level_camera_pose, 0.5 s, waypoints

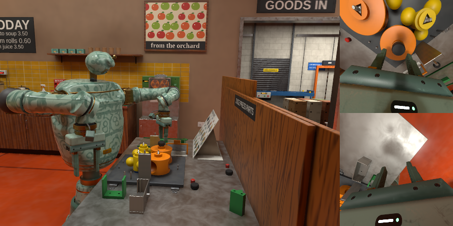R -262 318 745, -1 100 -1, -76 -1 -65, 54. L -32 374 1349, -2 100 -1, -45 0 89, 54. Base. Camera 1418, 0 17 99, 100 -2 0
R434579436499600499424499435054 L492593587498600499455500589054 B500500500

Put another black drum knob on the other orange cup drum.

R435580436 L519591581490598482412500548060
